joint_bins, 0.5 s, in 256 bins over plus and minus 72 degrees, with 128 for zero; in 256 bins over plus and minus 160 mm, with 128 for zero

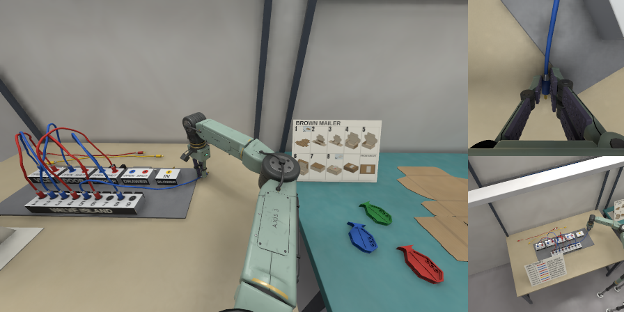R joints 22 96 -85 76 -85 96 -88, 809 166 26, 0 0 -100, 62 79 0, 13. Torso joints 620. Base. Camera 244 3 517, 82 2 -57, 3 -100 0

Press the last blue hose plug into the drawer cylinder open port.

127 128 127 119 128 128 120 50 128 128 128 128
